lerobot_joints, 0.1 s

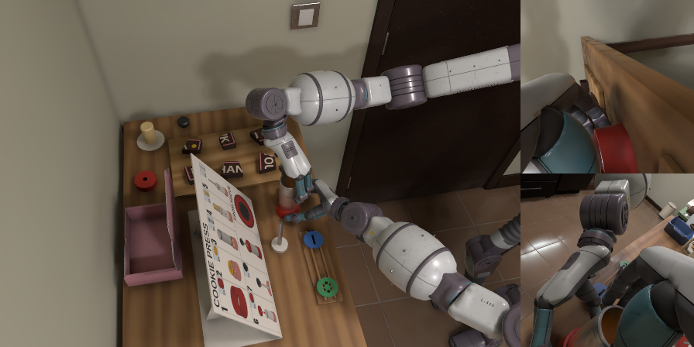R joints 73 22 -32 61 78 -106 -83, 796 -181 993, 0 -2 -100, -33 94 -2, 60, tips 22 17 153, 30 97 155, 6 97 154. L joints 79 21 -90 84 28 -15 -30, 798 -183 888, 84 -22 -50, 25 97 0, 63, tips 23 -16 153, 30 -99 155, 5 -99 155. Torso joints 525. Base. Camera 1018 531 2022, -11 -59 -80, -98 18 0
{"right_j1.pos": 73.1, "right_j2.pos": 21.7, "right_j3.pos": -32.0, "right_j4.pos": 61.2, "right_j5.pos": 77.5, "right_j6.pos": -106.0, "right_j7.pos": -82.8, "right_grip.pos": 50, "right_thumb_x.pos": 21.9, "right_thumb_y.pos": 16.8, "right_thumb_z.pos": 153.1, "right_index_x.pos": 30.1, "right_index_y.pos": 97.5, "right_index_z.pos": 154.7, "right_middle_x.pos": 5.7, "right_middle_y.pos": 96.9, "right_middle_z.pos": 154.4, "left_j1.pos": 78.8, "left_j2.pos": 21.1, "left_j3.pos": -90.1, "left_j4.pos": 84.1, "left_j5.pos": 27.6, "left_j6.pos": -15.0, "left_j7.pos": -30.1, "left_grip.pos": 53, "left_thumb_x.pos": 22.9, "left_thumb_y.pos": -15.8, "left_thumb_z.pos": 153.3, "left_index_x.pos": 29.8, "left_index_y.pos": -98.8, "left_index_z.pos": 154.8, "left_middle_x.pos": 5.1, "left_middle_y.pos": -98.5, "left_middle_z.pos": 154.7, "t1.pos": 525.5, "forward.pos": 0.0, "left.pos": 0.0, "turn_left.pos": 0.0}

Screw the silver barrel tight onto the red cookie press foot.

{"right_j1.pos": 74.0, "right_j2.pos": 21.9, "right_j3.pos": -33.4, "right_j4.pos": 60.5, "right_j5.pos": 78.6, "right_j6.pos": -106.0, "right_j7.pos": -83.9, "right_grip.pos": 48, "right_thumb_x.pos": 21.6, "right_thumb_y.pos": 15.8, "right_thumb_z.pos": 153.5, "right_index_x.pos": 30.1, "right_index_y.pos": 92.4, "right_index_z.pos": 154.7, "right_middle_x.pos": 5.7, "right_middle_y.pos": 91.9, "right_middle_z.pos": 154.4, "left_j1.pos": 78.7, "left_j2.pos": 21.1, "left_j3.pos": -90.0, "left_j4.pos": 84.0, "left_j5.pos": 27.5, "left_j6.pos": -14.9, "left_j7.pos": -30.2, "left_grip.pos": 40, "left_thumb_x.pos": 24.0, "left_thumb_y.pos": -42.8, "left_thumb_z.pos": 149.3, "left_index_x.pos": 29.7, "left_index_y.pos": -82.5, "left_index_z.pos": 152.8, "left_middle_x.pos": 5.8, "left_middle_y.pos": -87.4, "left_middle_z.pos": 152.4, "t1.pos": 525.5, "forward.pos": 0.1, "left.pos": -0.1, "turn_left.pos": 0.0}
